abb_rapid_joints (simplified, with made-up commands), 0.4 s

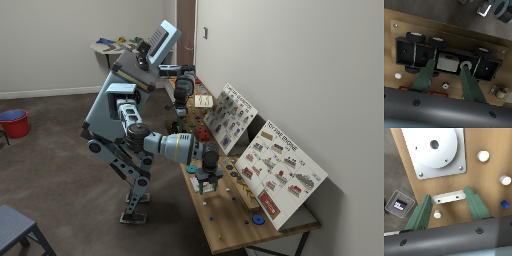R joints 121 75 -96 70 -88 84 65, 491 -626 36, 1 0 -100, 95 32 1, 55. L joints 126 -5 -93 99 95 -86 119, 352 -113 71, -2 0 -100, -26 97 0, 44. Torso joints 344. Base. Camera 375 -1481 871, 3 86 -51, 100 -2 4
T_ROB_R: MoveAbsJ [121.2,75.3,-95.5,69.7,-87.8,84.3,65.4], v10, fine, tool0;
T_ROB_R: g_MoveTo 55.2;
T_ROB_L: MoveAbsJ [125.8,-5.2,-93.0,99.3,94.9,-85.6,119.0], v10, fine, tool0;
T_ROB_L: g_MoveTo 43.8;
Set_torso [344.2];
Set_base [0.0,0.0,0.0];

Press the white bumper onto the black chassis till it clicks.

T_ROB_R: MoveAbsJ [124.8,80.1,-93.0,91.8,-89.4,90.2,60.4], v300, fine, tool0;
T_ROB_R: g_MoveTo 46.0;
T_ROB_L: MoveAbsJ [126.5,11.8,-93.1,112.8,94.9,-86.2,105.5], v300, fine, tool0;
T_ROB_L: g_MoveTo 80.8;
